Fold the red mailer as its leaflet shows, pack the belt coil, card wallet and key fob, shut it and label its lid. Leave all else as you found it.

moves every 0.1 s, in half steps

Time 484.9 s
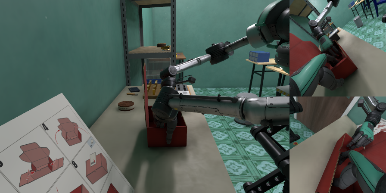C518 R522588439499600503488502401050t515514624i524579625m506579625r490540567l479540559e590525508 L515580404498598521488521403036t515479624i524428626m506428625r490460562l478461560e566523312

L503532497r500501511
L503524497r500501512
Ri500501501 L503516500r500500513
L503508500
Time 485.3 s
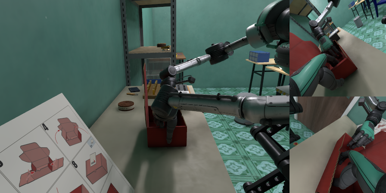C518 R522588439499600502488502401050t515514624i524579625m506579625r490540567l479540559e590525508 L515579403499598520489520403036t515479624i524428626m506428625r490463567l479461560e566522311

Rm500501501 L503502503r500498510
L502496506r500497507
Ri499502500 L501488507r499497504
Ri499502500 L498480504r499497502
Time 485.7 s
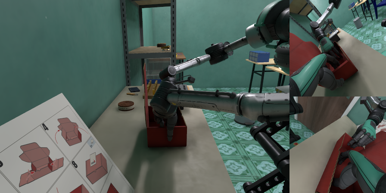C518 R522588439500600502489502401050t515514624i524579625m506580625r490540567l479540559e590525508 L516577404502598519489520403036t515479624i524428626m506428625r490460575l479461560e565521311

Ri499502500 L498472501r500500495
L497470500r500501493
L497480500r500501493
Lr500500496
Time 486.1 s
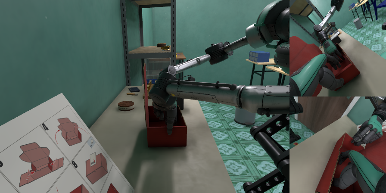C518 R522588439500600502489502401050t515514624i524579625m506580625r490540567l479540559e590525508 L516571404502598519489519403036t515479624i524428626m506428625r490460568l479461560e565519311

hold
Lr500500499
hold
hold
Ri498502501
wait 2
R499488506 L499468498t500505500i500495500m500495500e495476491
R500458503 L498434491497498500500t500507500i500493500m500493500e496464483
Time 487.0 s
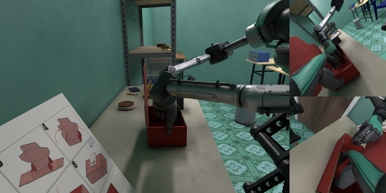C518 R522587439500600503489503401051t515514624i523580626m506580626r490540567l479540559e590524508 L516569404503598519489519403038t515480625i524427626m506427625r490460567l479461560e564518310

R499420498i500500499 L501432460496492501500
R502400496i501499499m500499499e492458512 L509452423497484500500
R502392496e490456510 L513470399497480500500
R501396502500502500500i501499500e495460512 L512486392496480498500
